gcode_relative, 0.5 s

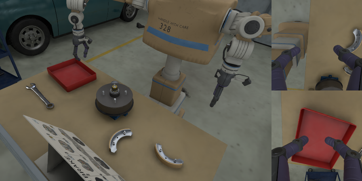R 355 -459 180, 0 0 -100, 100 7 0, 33, tips 0 -25 146, 0 24 147. L 309 306 256, 0 0 -100, 100 9 0, 67, tips 0 42 146, 0 -42 147. Base. Camera 976 291 744, -66 -37 -65, -55 83 8

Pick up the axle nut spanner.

T1 G91 G1 X21.7 Y-63.9 Z26.7 A0.2 B0.2 C-39.3 S33.0
T2 G91 G1 X0.0 Y-0.4 Z0.1 A0.0 B0.0 C0.0 S67.9
